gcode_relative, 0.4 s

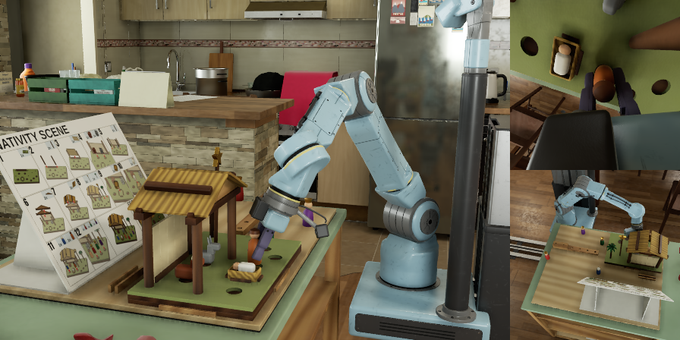R 307 558 64, 36 21 -91, 51 -86 0, 24. Base. Camera -1 1565 446, 29 -93 -21, -95 -30 0

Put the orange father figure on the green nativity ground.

G91 G1 X-1.7 Y0.8 Z-8.0 A0.0 B0.0 C-0.5 S15.4
